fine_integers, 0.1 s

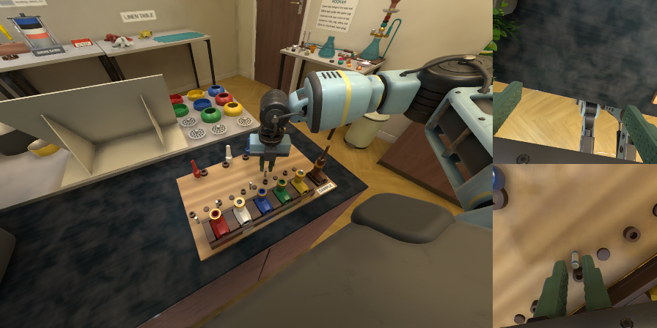R 500 -266 57, 0 0 -100, -50 -87 0, 17. L 438 271 262, 0 0 -100, 0 -100 0, 110. Base. Head -29 48. Camera 222 -38 466, 59 -32 -74, -48 -88 0
49970,-26586,5739,-30332,8138,-31,1693,43757,27148,26151,31410,11,-6,11000,0,0,0,-5041,8372

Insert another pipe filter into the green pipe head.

49963,-26588,4858,-30337,8144,-13,1693,43759,27150,26147,31410,11,-7,11000,4,-3,0,-5034,8371
